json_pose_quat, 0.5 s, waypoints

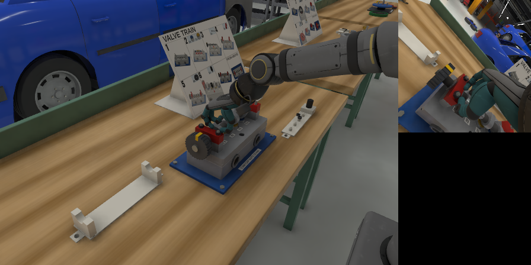R 551 -7 978, 0 0 -100, 100 0 0, 9, tips 13 24 91, 15 54 92, 6 36 63. Base. Camera 228 528 1388, 48 -68 -56, -80 -59 3
{"arm": {"position": [0.551, -0.007, 0.978], "rotation": [0.002, -0.707, -0.707, 0.001], "gripper": 0.009, "thumb": [0.013, 0.024, 0.091], "index": [0.015, 0.054, 0.092], "middle": [0.006, 0.036, 0.063]}, "base": [0.000, 0.000, 0.000]}

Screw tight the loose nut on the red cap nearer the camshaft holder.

{"arm": {"position": [0.542, 0.003, 0.979], "rotation": [0.001, -0.707, -0.707, 0.000], "gripper": 0.008, "thumb": [0.016, 0.026, 0.090], "index": [0.015, 0.053, 0.091], "middle": [0.006, 0.036, 0.062]}, "base": [0.000, 0.000, 0.001]}
